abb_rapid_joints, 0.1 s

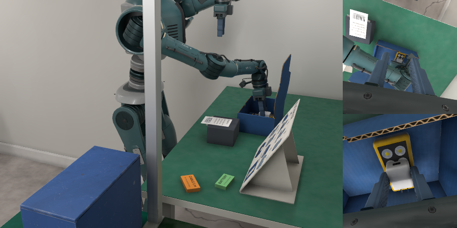R joints 62 -16 -86 46 50 -76 72, 502 124 47, 21 -2 -98, 11 99 0, 36. L joints 109 31 -76 122 117 -101 96, 299 80 400, 1 0 -100, 0 100 0, 35. Torso joints 474. Base. Camera 615 -1631 753, -27 88 -39, 95 30 0
T_ROB_R: MoveAbsJ [61.9,-15.7,-85.7,46.1,50.2,-75.7,72.0], vmax, fine, tool0;
T_ROB_R: g_MoveTo 36.0;
T_ROB_L: MoveAbsJ [109.0,31.1,-75.6,122.2,116.7,-101.1,96.0], vmax, fine, tool0;
T_ROB_L: g_MoveTo 34.6;
Set_torso [473.7];
Set_base [0.0,0.0,0.0];

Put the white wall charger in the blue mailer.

T_ROB_R: MoveAbsJ [61.9,-15.8,-85.6,45.9,50.1,-75.7,72.3], vmax, fine, tool0;
T_ROB_R: g_MoveTo 50.3;
Set_base [0.0,0.2,0.0];
